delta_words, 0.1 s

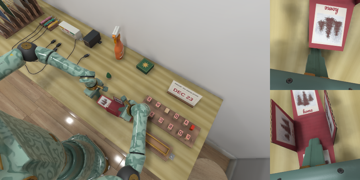R -75 841 279, -55 78 30, 47 0 88, 0. L -222 842 373, 6 100 -5, -55 -1 -83, 0. Base. Camera 1734, 1 90 44, 100 -1 0

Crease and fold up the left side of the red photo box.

R left 1 down 7 near 1 tipnear 1 L right 2 up 7 near 16 tipnear 2 ccw 4 tipright 4
